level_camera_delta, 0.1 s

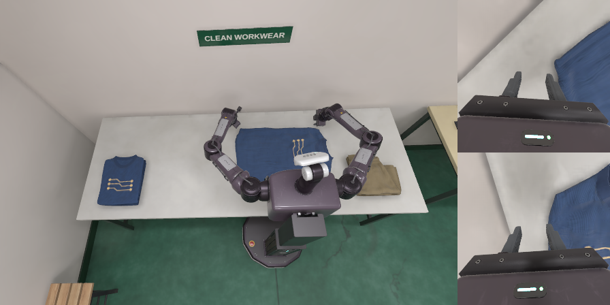R 553 1452 948, -6 92 39, -2 39 -92, 47. L -31 1452 941, 4 92 39, 74 24 -63, 47. Base. Camera 1554, -4 90 44, 100 4 0

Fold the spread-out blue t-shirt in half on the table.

R504493492498500499500 L501492493497483495503 B500500500
